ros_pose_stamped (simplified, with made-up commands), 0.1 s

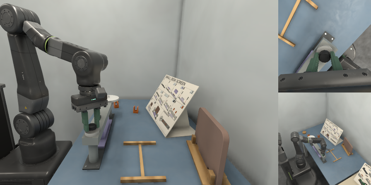R 369 -167 151, 0 0 -100, -75 -66 0, 30. Base. Camera 507 -652 405, 6 97 -25, 100 -6 3
pose: {position: {x: 0.3691, y: -0.1675, z: 0.1506}, orientation: {x: -0.912, y: 0.411, z: 0.001, w: 0.000}}
gripper: {position: 0.0301}
base: {forward: 0.0000, left: 0.0000, turn_left: 0.000}

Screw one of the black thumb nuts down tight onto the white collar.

pose: {position: {x: 0.3693, y: -0.1678, z: 0.1507}, orientation: {x: -0.785, y: 0.619, z: 0.001, w: 0.001}}
gripper: {position: 0.0253}
base: {forward: 0.0002, left: 0.0002, turn_left: 0.000}
